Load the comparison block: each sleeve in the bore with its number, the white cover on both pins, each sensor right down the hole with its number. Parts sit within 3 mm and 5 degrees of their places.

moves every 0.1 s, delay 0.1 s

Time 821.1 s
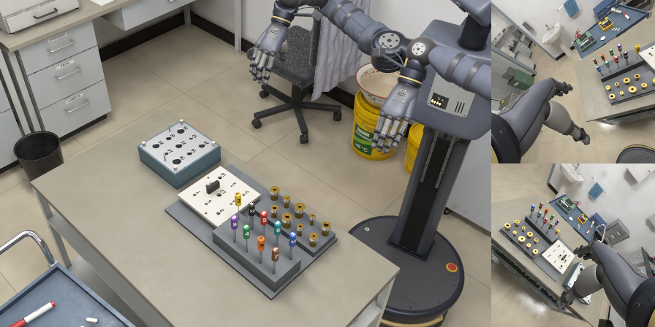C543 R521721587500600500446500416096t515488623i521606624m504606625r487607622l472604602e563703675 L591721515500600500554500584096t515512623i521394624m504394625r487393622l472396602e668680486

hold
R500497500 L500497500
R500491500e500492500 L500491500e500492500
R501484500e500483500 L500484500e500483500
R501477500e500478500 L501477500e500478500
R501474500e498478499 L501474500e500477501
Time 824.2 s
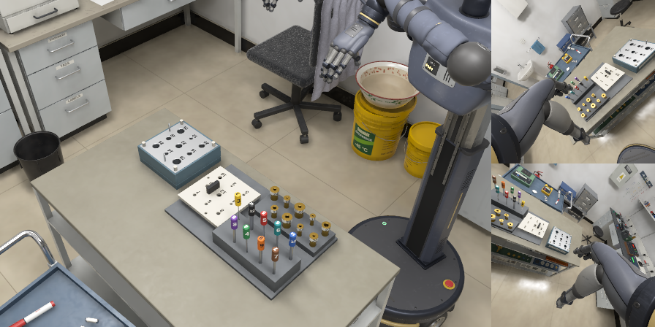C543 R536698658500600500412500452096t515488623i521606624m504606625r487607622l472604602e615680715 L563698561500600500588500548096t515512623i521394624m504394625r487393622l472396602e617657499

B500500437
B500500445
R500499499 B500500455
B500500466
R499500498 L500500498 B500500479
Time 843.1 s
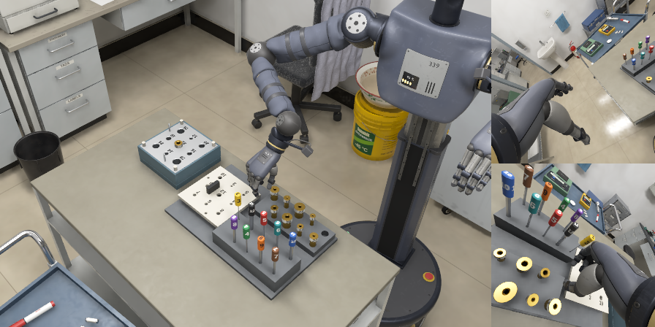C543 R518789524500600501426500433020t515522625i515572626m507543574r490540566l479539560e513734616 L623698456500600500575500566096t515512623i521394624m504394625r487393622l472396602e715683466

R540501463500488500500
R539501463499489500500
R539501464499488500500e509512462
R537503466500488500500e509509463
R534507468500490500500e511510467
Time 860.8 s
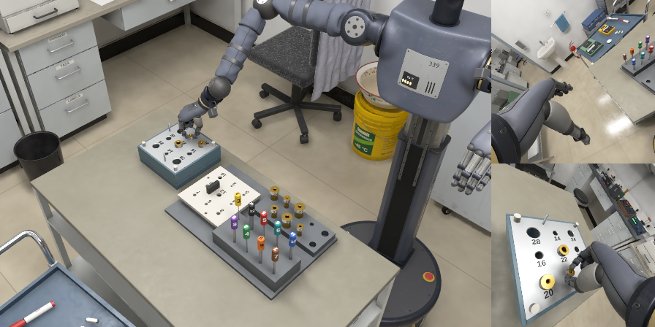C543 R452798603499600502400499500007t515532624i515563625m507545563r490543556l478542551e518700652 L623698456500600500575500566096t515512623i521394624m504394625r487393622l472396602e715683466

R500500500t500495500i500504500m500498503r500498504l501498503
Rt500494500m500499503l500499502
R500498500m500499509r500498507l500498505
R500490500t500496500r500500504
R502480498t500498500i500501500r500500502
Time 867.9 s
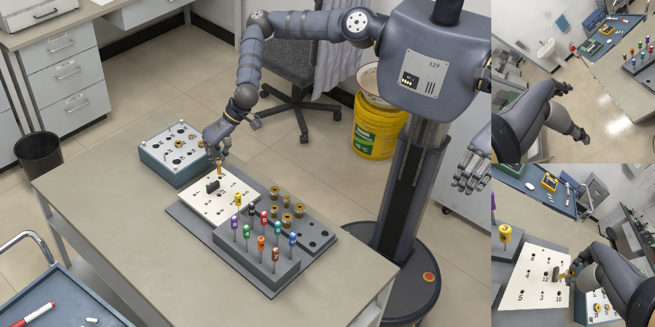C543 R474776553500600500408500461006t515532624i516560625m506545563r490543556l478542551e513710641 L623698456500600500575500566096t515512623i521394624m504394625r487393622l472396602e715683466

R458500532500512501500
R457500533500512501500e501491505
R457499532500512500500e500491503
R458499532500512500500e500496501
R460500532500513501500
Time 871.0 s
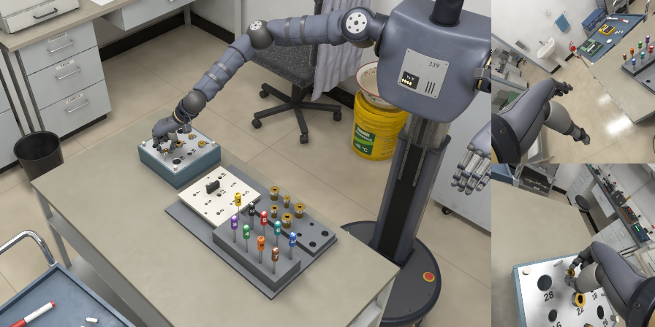C543 R432798583497600501400497499008t515531624i516562626m506545563r490543556l478542551e512718635 L623698456500600500575500566096t515512623i521394624m504394625r487393622l472396602e715683466

Rt500497500i499503500
Rt500496500i499504500
Rt500496500i500505500m500498503r500498504l500498504
Ri500504500m500499507r500499503l500499503
Rm500500505r500498507l501498506
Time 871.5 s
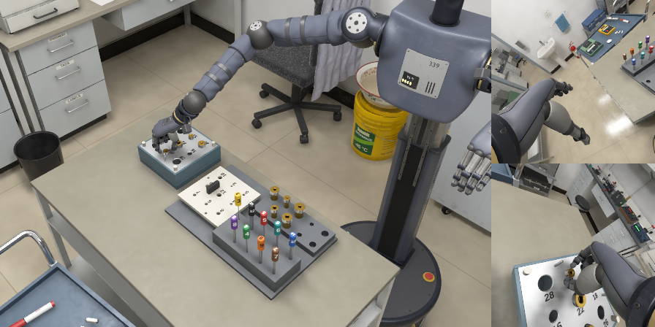C543 R432798583497600501400497499015t515526624i515568626m506543566r490542559l478540553e512718635 L623698456500600500575500566096t515512623i521394624m504394625r487393622l472396602e715683466

R500497500m500500503r500499504
R500488500m500500502r500500504l500500503
R502477500m500500502r500500502l500500502
R505465498m500500502r500500502
R512462494500499500500t500494500i500505499m500500502
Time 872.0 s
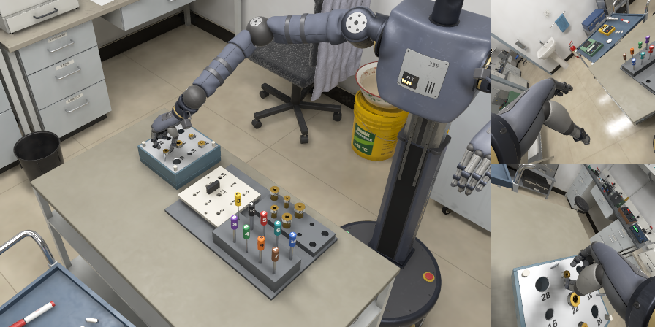C543 R433789583497600501400497500016t515526624i515569626m506543570r490541564l478539558e512714638 L623698456500600500575500566096t515512623i521394624m504394625r487393622l472396602e715683466

R524473487500494500500t500493500i500506499m500500502r500500501l501500501
R535488480500489499500i500505500m500500502r500499501
R542499476500487499500m500500502
R545503475500487499500m500500502
R547505474500487499500
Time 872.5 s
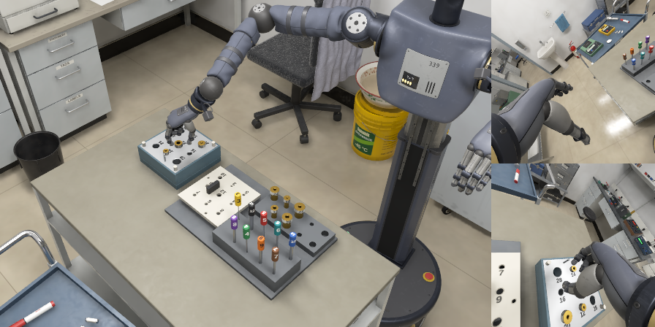C543 R452782572497600501402497481025t515519624i515575626m506543573r490540566l479539559e514707644 L623698456500600500575500566096t515512623i521394624m504394625r487393622l472396602e715683466

R547505473500487499500
R547504473500487499500
R546504473500487499500e498501496
R546504474500487499500
R546504474500487499500
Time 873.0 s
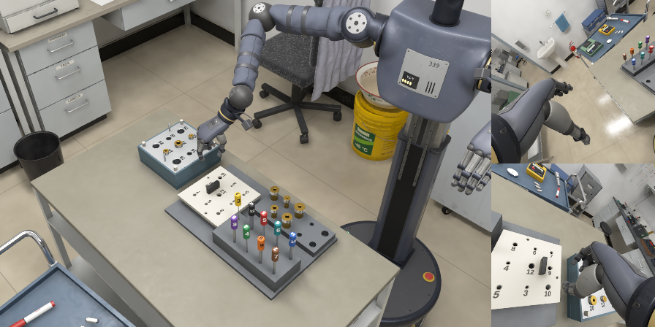C543 R477784558497600500409498458026t515519624i515575626m506543574r490540566l479539559e514708644 L623698456500600500575500566096t515512623i521394624m504394625r487393622l472396602e715683466

R547505474500487499500
R546504473500487499500
R546504473500487499500
R547504474500487499500
R547504474500487499500
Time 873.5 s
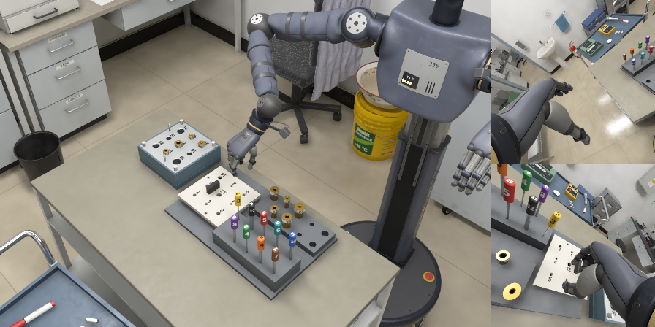C543 R503786544498600500422499438026t515519624i515575626m506543574r490540566l479539559e513716638 L623698456500600500575500566096t515512623i521394624m504394625r487393622l472396602e715683466

R546504474500487499500
R546504474500487500500
R546504474500486500500e499521474
R544504475500486499500e499518474
R540505477500486499500
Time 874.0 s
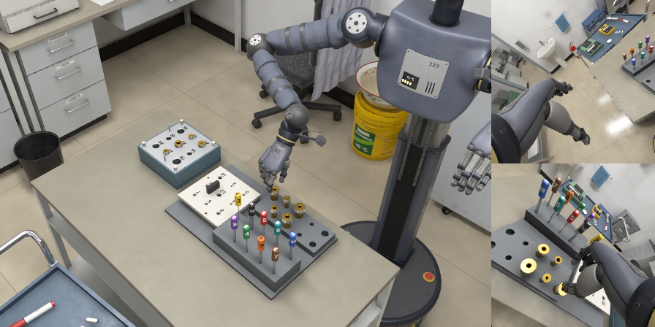C543 R528788530499600500440499420026t515519624i515575626m506543574r490540566l479539559e512728625 L623698456500600500575500566096t515512623i521394624m504394625r487393622l472396602e715683466

R536509480500489499500
R530513483500493500500
R520517489500496500500
R510517494
R504512498
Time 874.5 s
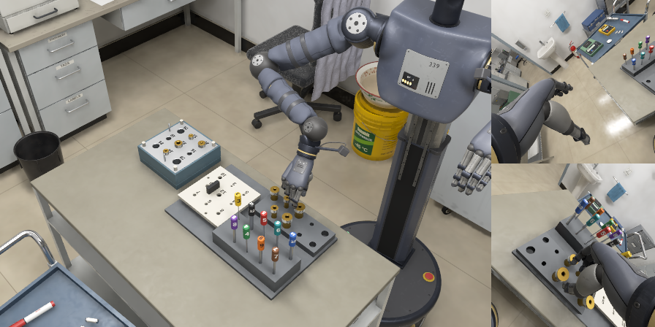C543 R542796523500600500451500413026t515519624i515575626m506543574r490540566l479539559e516737616 L623698456500600500575500566096t515512623i521394624m504394625r487393622l472396602e715683466

R501506500
hold
R500501500
hold
hold
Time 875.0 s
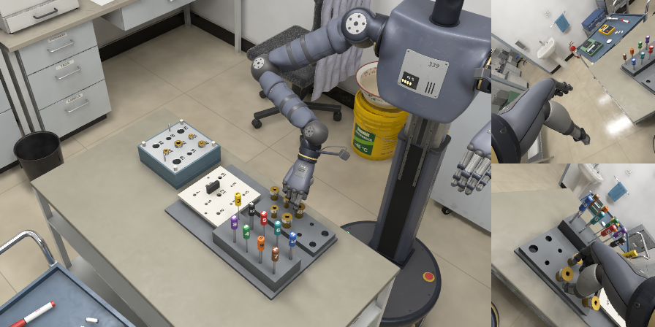C543 R542797523500600500450500413026t515519624i515575626m506543574r490540566l479539559e516738616 L623698456500600500575500566096t515512623i521394624m504394625r487393622l472396602e715683466

hold
R499506500
R499511501t500504500i500495500
R500510501t500512500i500488500
R501505500t500505499i500495499
R500502500t500501500i500497500
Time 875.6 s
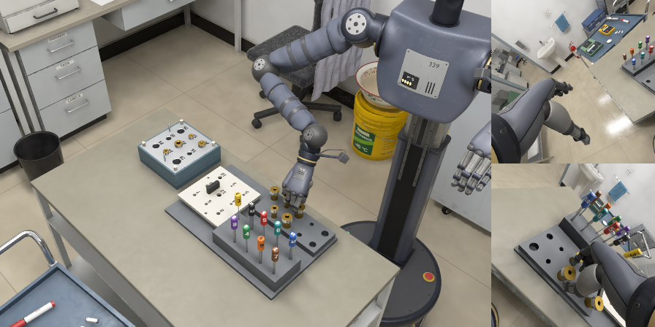C543 R542801523500600500450500413017t515524625i515569626m506543574r490540566l479539559e517740616 L623698456500600500575500566096t515512623i521394624m504394625r487393622l472396602e715683466

Rt500504499i501494499
R500501500t500510498i501488497m500500497r500501498l500500498
Rt501515497i502484496r500500497
Rm500500497r500500497l501500497
Rm500500497r500500497
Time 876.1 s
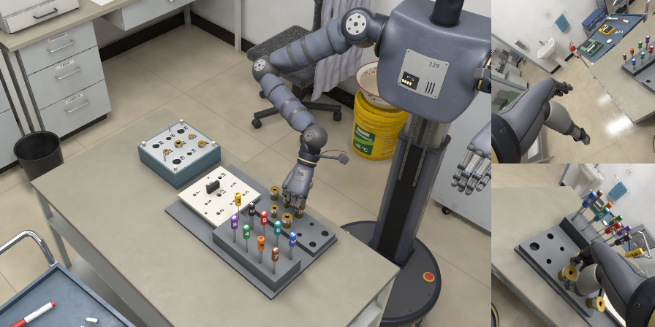C543 R542801523500600500450500413016t515525624i515567625m506543571r490540563l479539558e517740616 L623698456500600500575500566096t515512623i521394624m504394625r487393622l472396602e715683466

R500499501m500500497r500500497l501500498
R500497501m500500497r500500497l500500498
R500488500
R499476500m500500497r500501497l500500498e493488499
R495462502
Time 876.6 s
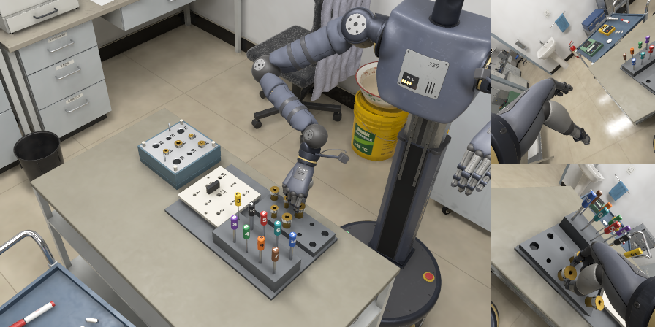C543 R542798523500600500450500413016t515525624i515567626m506543567r490540560l479539554e516738616 L623698456500600500575500566096t515512623i521394624m504394625r487393622l472396602e715683466

R489453505m500500497r500501498l500501498
R476457513
R463468520500501500500m500501498r499501498
R454479524500504500500
R451487526500505499500m500501499r499501499l500501499
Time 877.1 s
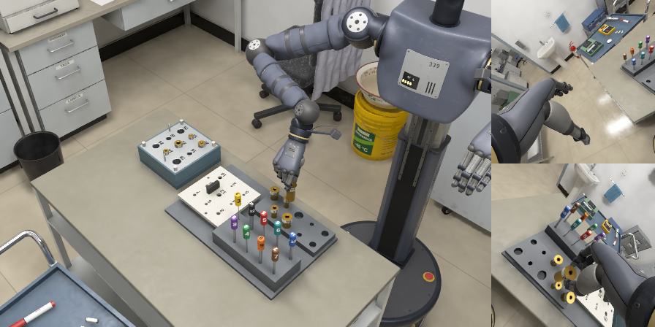C543 R529779529499600500449500414016t515525624i515567625m507544564r490542557l479540552e511722628 L623698456500600500575500566096t515512623i521394624m504394625r487393622l472396602e715683466

R450492527500505499500
R451495526500505500500
R451497526500505501500
R450497526500504501500
R450498527500504500500
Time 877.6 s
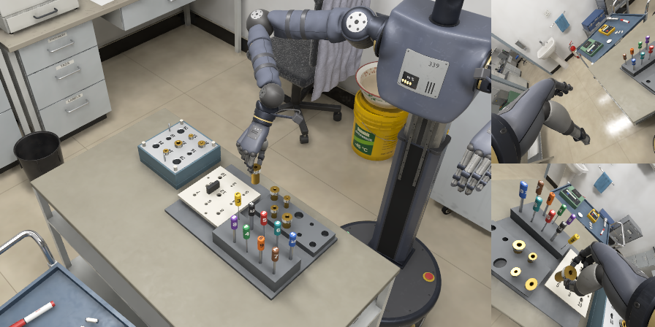C543 R502776543500600500441500419016t515525624i515567625m507545563r490542556l478541551e513708643 L623698456500600500575500566096t515512623i521394624m504394625r487393622l472396602e715683466

R450498527500504500500
R450498527500504500500
R451497526500504500500
R451498526500504501500
R450498526500504501500
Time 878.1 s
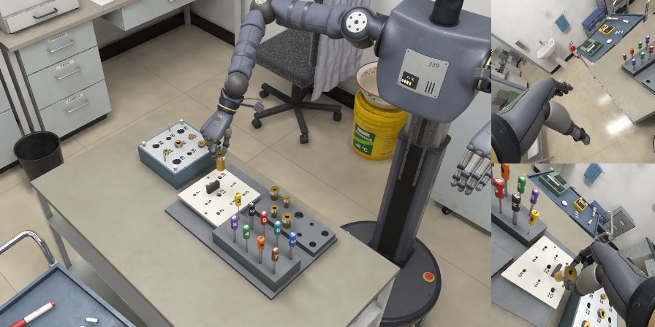C543 R475775557500600500436500423016t515525624i515567625m506545563r490542556l478541551e516702648 L623698456500600500575500566096t515512623i521394624m504394625r487393622l472396602e715683466

R450498527500504500500
R451499526500505500500
R453505525500504501500
R457512523500503501500
R472518516e494509488
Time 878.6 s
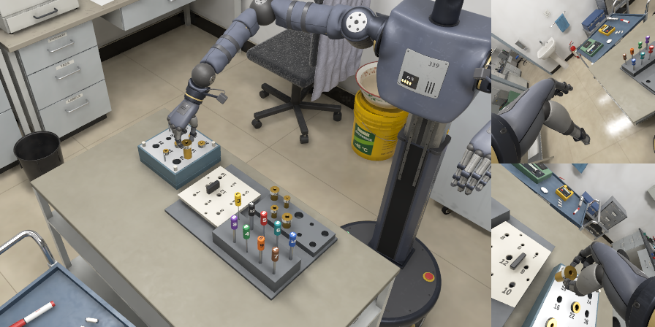C543 R448777571500600500430500428016t515525624i515567625m507545563r490542556l478541551e514705645 L623698456500600500575500566096t515512623i521394624m504394625r487393622l472396602e715683466

R487520507
R496513501
R501507500
Rt503514496r500501500
hold
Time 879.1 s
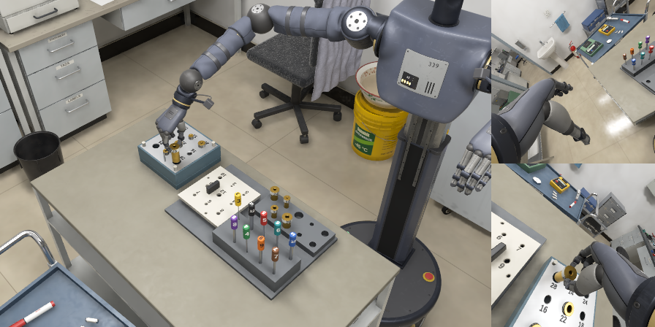C543 R442785574500600500430500429016t515525624i515567625m506545563r490542556l478541551e513708642 L623698456500600500575500566096t515512623i521394624m504394625r487393622l472396602e715683466

hold
hold
R501502500
R502507499501500501500
R502514499
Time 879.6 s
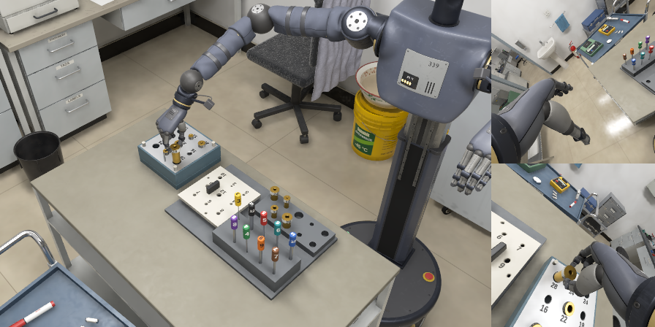C543 R442786574500600500430500429016t516525624i515567625m507545563r490543556l478541551e513708642 L623698456500600500575500566096t515512623i521394624m504394625r487393622l472396602e715683466

R501519500
R500522501
R500521500
R501515500t500514496
R501507500t500511498i501490498
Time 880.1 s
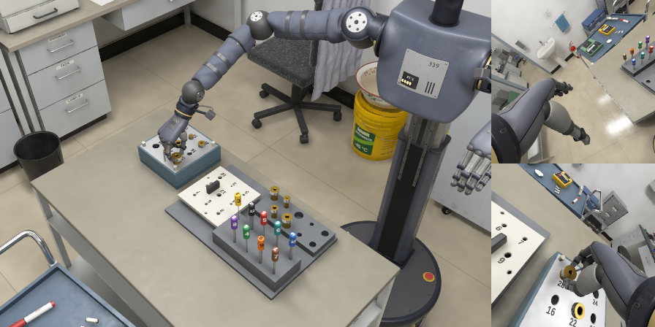C543 R442796573499600501430500429016t516525624i515567626m506545563r490543556l478541551e512713638 L623698456500600500575500566096t515512623i521394624m504394625r487393622l472396602e715683466

R501503500t500504499i500496499
Rt501499500i500501500
Rt501498500i500502500
Rt501497500i501503500
Rt500496500i500504500
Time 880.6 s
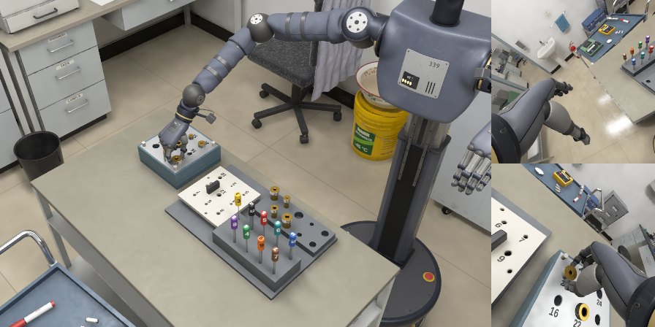C543 R442798573499600501430500429019t516523624i515569626m507545563r490543556l478541551e512714638 L623698456500600500575500566096t515512623i521394624m504394625r487393622l472396602e715683466

Rt499496500i500506500m500499505r500499502l500499501
Rm500498507r500498506l501498505
Rm500499508r500499504l500499504
R500497500m500500506l500499503
R500488500m500501504r500500502l500500502
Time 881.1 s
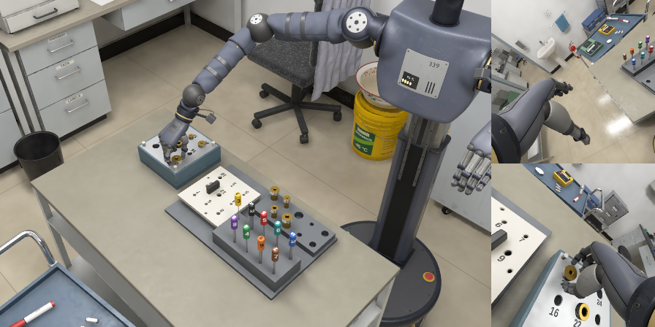C543 R443798573499600501430500429026t515519624i515576626m507543571r490541561l478540555e512714638 L623698456500600500575500566096t515512623i521394624m504394625r487393622l472396602e715683466

R504479498
R513473491r500500502l501500502
R524474483t500501500i500498499m500500501r500499503l501499502
R534484476500497500500r500499503l501500502
R541495472500495499500i500499500r500500502
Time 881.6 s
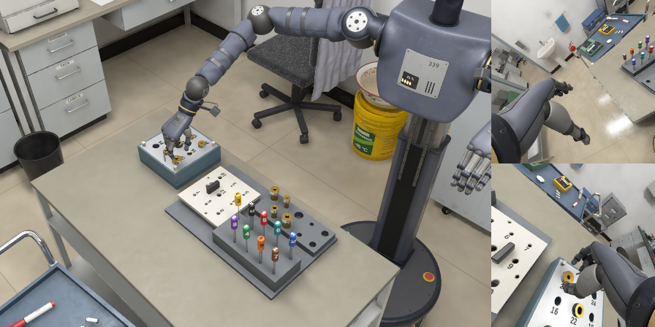C543 R450786569499600501430500429025t515519624i515575625m507544574r490541564l479539558e513707643 L623698456500600500575500566096t515512623i521394624m504394625r487393622l472396602e715683466

R542501470500495499500r500500501
R542503470500496499500
R543503470500496500500
R543502470500497500500
R543501470500497499500
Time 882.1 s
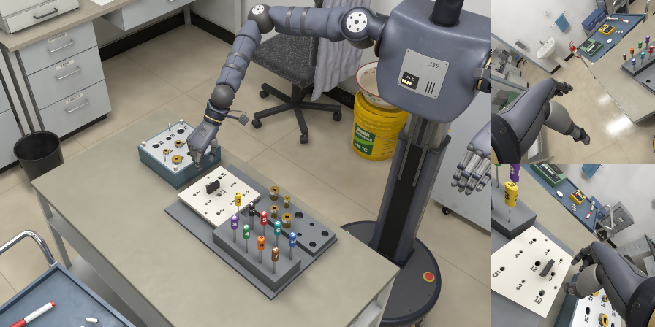C543 R473787553499600501436500423025t516519624i515574625m507544574r490540566l479539559e513710642 L623698456500600500575500566096t515512623i521394624m504394625r487393622l472396602e715683466

R543502470500496499500
R542502470500496500500
R542502470499496500500e496514483
R542502470499496499500
R542502471500496499500
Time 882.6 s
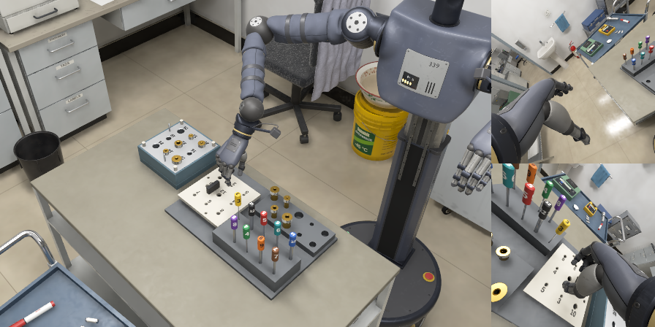C543 R496788537499600500441500419025t516519624i515574625m507544574r490540566l479539559e511718633 L623698456500600500575500566096t515512623i521394624m504394625r487393622l472396602e715683466

R543502471500497500500
R543502470500496500500
R543502470500496500500
R542504471500496500500
R540509472500496499500e505521467
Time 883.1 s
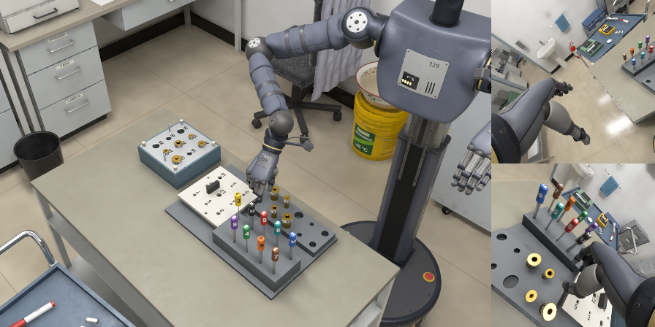C543 R519789521499600500447500415025t516519624i515574625m507544574r490540566l479539559e512731618 L623698456500600500575500566096t515512623i521394624m504394625r487393622l472396602e715683466

R533513477500497499500e506518471
R520516486
R510517494
R503511499
R500505501
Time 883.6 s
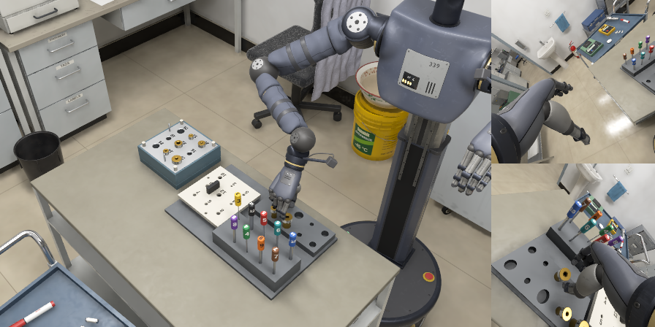C543 R532796512500600500450500413025t516519624i515574625m507544574r490540566l479539559e515738609 L623698456500600500575500566096t515512623i521394624m504394625r487393622l472396602e715683466

R500502501
R500501500
hold
hold
R500500500
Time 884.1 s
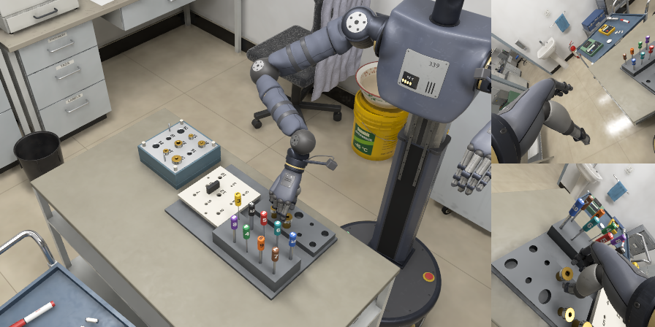C543 R532797513500600500450500413025t516519624i515574625m507544574r490540566l479539559e515738610 L623698456500600500575500566096t515512623i521394624m504394625r487393622l472396602e715683466

hold
R500502500
R500509500
R500512499t500506500i500493500
R500509499t499511500i500488500
R500504500t499505500i500494500
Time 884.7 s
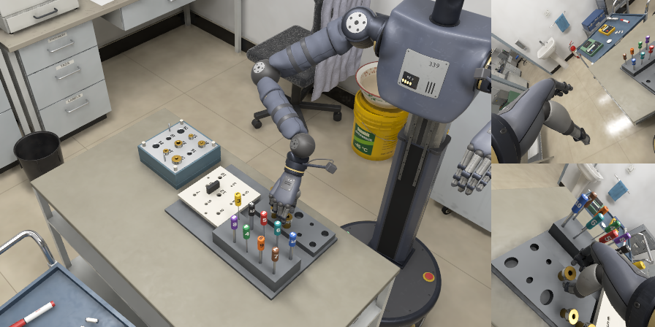C543 R532801512500600500450500413017t515524624i515569626m507544574r490540566l479539559e516739609 L623698456500600500575500566096t515512623i521394624m504394625r487393622l472396602e715683466

Rt500504499i501496499m500500499
Rt501509497i502491497m500500497r500500497l500500498
Rt501513497i502487496
Rm500500497r500500497l501500497
Rt501513497i501487497m500500497r500500497
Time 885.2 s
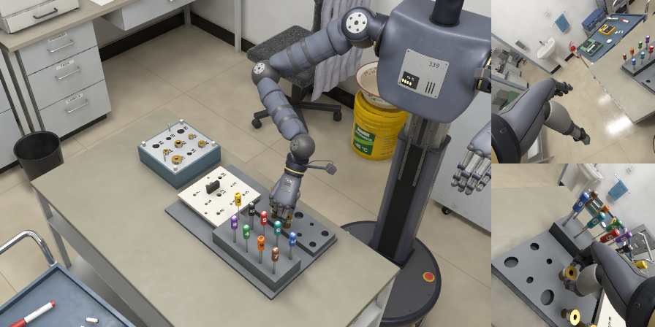C543 R532801512500600500450500413014t515526624i516566625m507544571r490540563l479539557e516740609 L623698456500600500575500566096t515512623i521394624m504394625r487393622l472396602e715683466

Rm500500497l501501498
R500499500t501513497m500500497r500500497l500500498
R500495500m500500497l500500498
R500485500m500500497r500501497l500500498
R498473501
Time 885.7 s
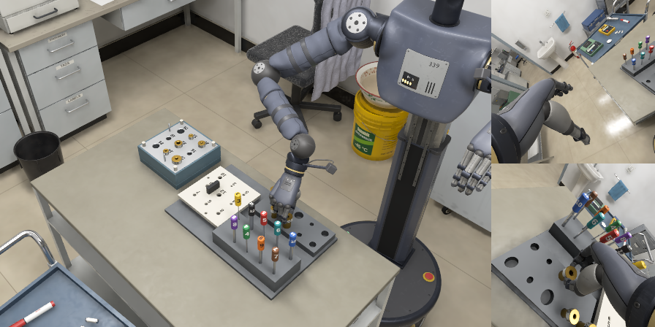C543 R532799512500600500450500413014t515526624i515566625m507544566r490540559l479540554e516739609 L623698456500600500575500566096t515512623i521394624m504394625r487393622l472396602e715683466

R496460504m500500497r500501498l500501498
R491454511e488475511
R481459522m500501498r500501498e488469524
R475471529500502500500e492471532
R477482528500508500500l500501499e496479528
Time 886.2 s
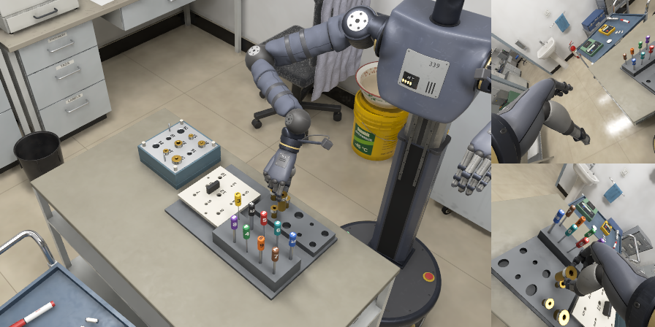C543 R524779521500600500449500414015t515526624i515566625m507545563r490542556l478541552e511726619 L623698456500600500575500566096t515512623i521394624m504394625r487393622l472396602e715682466

R481490523500513500500
R483494520500517500500
R483495520501518500500
R482496521501518500500
R479497524500518500500
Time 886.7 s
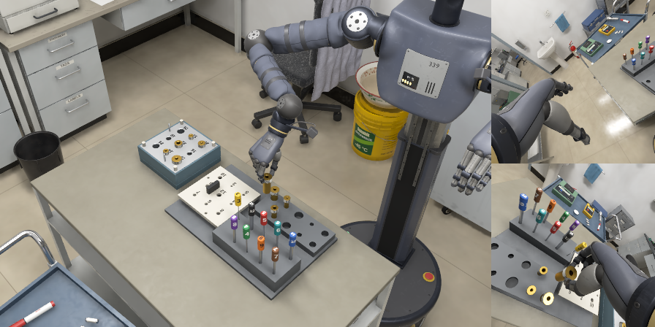C543 R514776532500600500426500433015t515526624i515566625m507545563r490542556l478542551e511721628 L623698456500600500575500566096t515512623i521394624m504394625r487393622l472396602e715683466

R476498528500519500500
R474498531500519500500
R472499533501518500500
R471499534501518500500
R470499535500518501500
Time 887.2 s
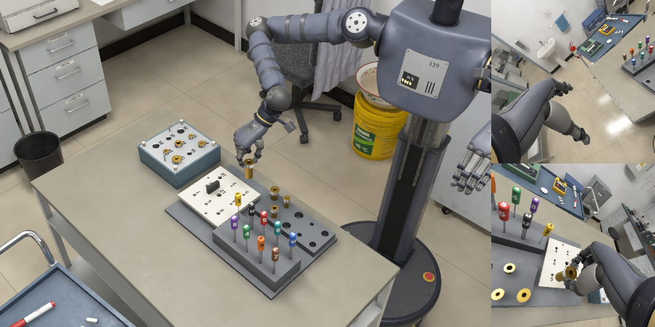C543 R499775549500600500407500462015t515526624i515566625m507545563r490542556l478542551e512714638 L623698456500600500575500566096t515512623i521394624m504394625r487393622l472396602e715683466

R470500536500518500500
R469499536500519500500
R469499536500519500500
R470500536501518500500
R470499535501518500500
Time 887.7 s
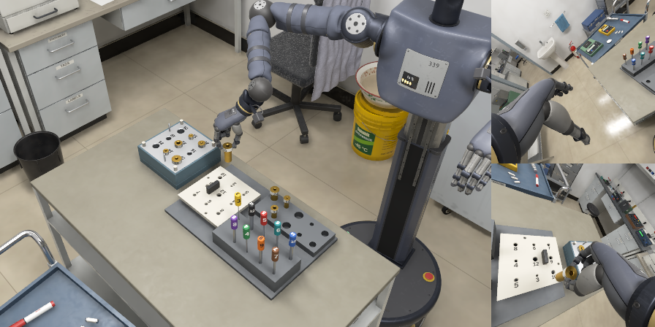C543 R482776568500600500400500496015t515526624i515566625m507545563r490542556l478542551e515704647 L623698456500600500575500566096t515512623i521394624m504394625r487393622l472396602e715683466

R470499535500519501500
R470499535500519501500
R470499536501518500500t503513497r499501500
R470499536501518500500
R469500536500518500500
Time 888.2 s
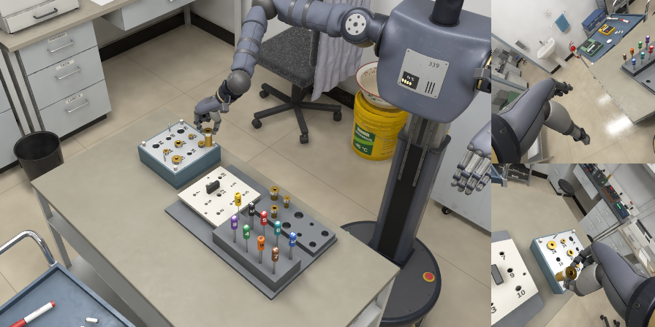C543 R465776587500600500405500530015t516526624i515566625m507545563r490543556l478542551e517699651 L623698456500600500575500566096t515512623i521394624m504394625r487393622l472396602e715683466

R470500535500518500500
R470499535500518501500
R472499532500519501500
R478499526501519500500
R482501521501516500500t500513496
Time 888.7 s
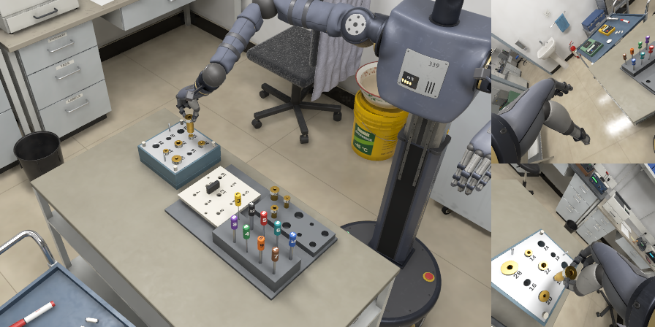C543 R450776605500600500421500561015t516526624i515566625m507545563r490543556l478542551e517700650 L623698456500600500575500566096t515512623i521394624m504394625r487393622l472396602e715683466

R482506522500512500500
R482511521500508501500
R488516515
R494517508
R499511503
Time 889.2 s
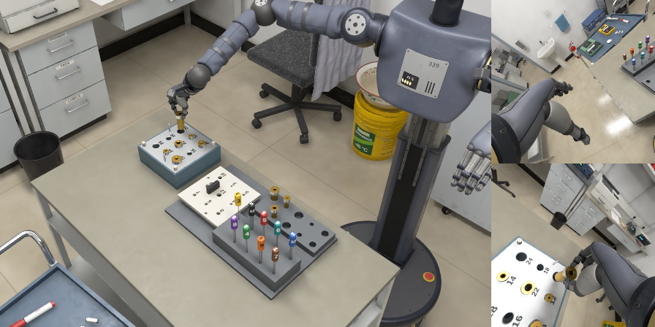C543 R442783613500600500429500571014t515526624i515567625m507545563r489543556l478542551e515705647 L623698456500600500575500566096t515512623i521394624m504394625r487393622l472396602e715683466

R500504500
hold
hold
hold
hold
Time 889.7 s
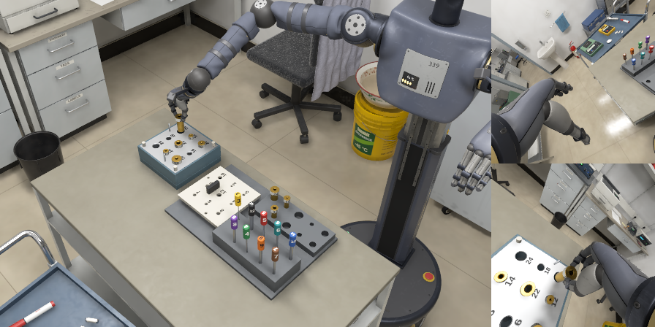C543 R442785613500600500429500571014t515526624i515567625m507545563r490543556l478542551e515706647 L623698456500600500575500566096t515512623i521394624m504394625r487393622l472396602e715683466

R500499499501500500500
R500500498
R500504498501500500500
R500509499
R500516500e497504494
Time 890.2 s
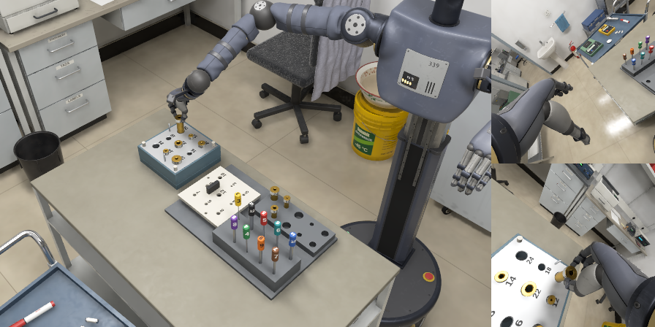C543 R442787613500600501429499571014t515526624i515567625m507545563r489543556l478542551e515708646 L623698456500600500575500566096t515512623i521394624m504394625r487393622l472396602e715683466

R500521501e497507493
R500520500
R501517500
R501511500
R501507500t501510498i501490497
